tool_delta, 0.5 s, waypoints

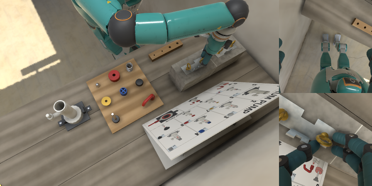R 255 599 374, 1 100 1, 43 -1 90, 18, tips 0 -17 145, 12 19 147, -12 16 146. L 273 392 653, 0 100 0, -61 0 -80, 126, tips 0 75 145, 12 -74 147, -12 -74 147. Camera 1568, -1 93 36, 100 1 0

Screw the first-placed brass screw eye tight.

R501499484500500470506t500493502i500498500m500500500 L500501500
